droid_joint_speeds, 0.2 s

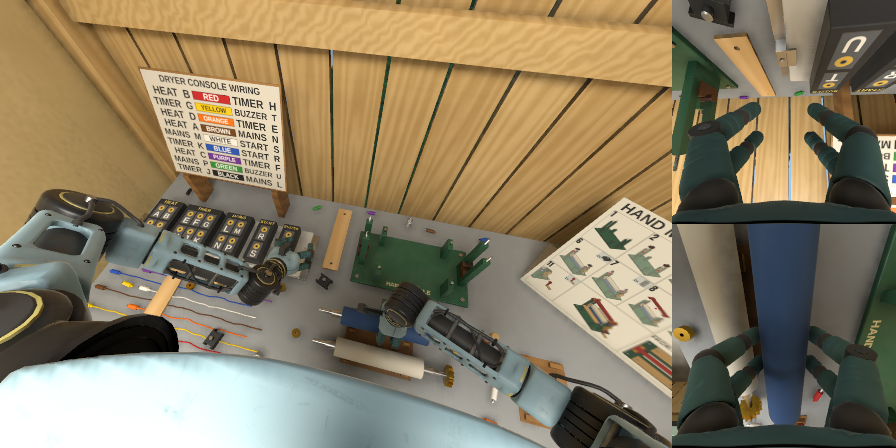R joints 16 29 -68 100 26 -80 63, 295 -85 882, 1 0 -100, 100 1 1, 42, tips 18 -29 130, 19 30 131, -19 30 131, -19 -29 131. L joints 57 52 -122 109 -25 -57 29, 433 209 948, 77 -8 -63, 10 99 0, 48, tips 18 32 131, 19 -32 131, -19 -32 131, -19 32 131. Torso joints 929. Base. Camera 120 17 1617, 53 13 -84, 24 -97 0

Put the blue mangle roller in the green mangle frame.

[0.00, 0.00, 0.00, 0.00, 0.00, 0.00, 0.00, 0.75, 0.000, 0.000, 0.000, 0.000, 0.000, 0.000, 0.000, 0.000, 0.000, 0.000, 0.000, 0.000, 0.00, 0.00, 0.00, 0.00, 0.00, 0.00, 0.00, 0.57, 0.000, 0.000, 0.000, 0.000, 0.000, 0.000, 0.000, 0.000, 0.000, 0.000, 0.000, 0.000, 0.000, 0.000, 0.000, 0.00]
